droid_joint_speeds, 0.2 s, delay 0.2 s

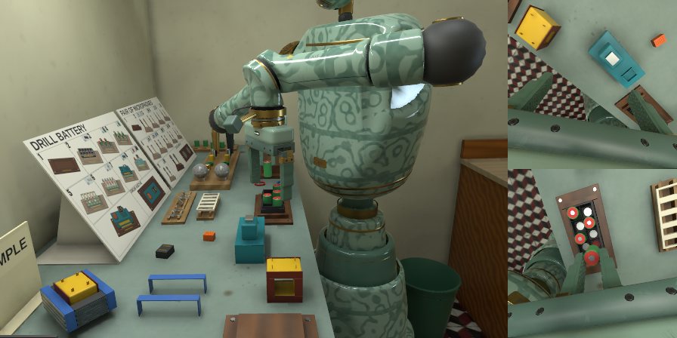R joints 59 21 -68 135 109 -137 91, 313 -25 932, 11 21 -97, 84 -54 -2, 21. L joints 101 50 -98 113 121 -101 95, 449 219 960, 0 0 -100, 0 -100 0, 110. Torso joints 311. Base. Camera 789 810 1198, -44 -85 -29, -88 47 -3

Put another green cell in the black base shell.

[-0.11, 0.01, 0.01, -0.03, -0.14, 0.04, -0.12, 1.00, 0.00, 0.00, 0.00, 0.00, 0.00, 0.00, 0.00, 0.00, -0.001, 0.000, 0.000, 0.00]
